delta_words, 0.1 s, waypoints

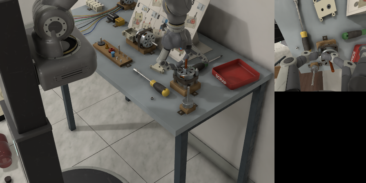R 115 946 1331, 0 100 0, 91 0 42, 8, tips 0 -17 158, 30 121 159, 0 14 160, -30 122 159. Camera 1046, -2 62 78, 100 4 0

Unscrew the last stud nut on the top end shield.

R right 0 cw 1 open 1t500500500i500503499m500500500r500502499
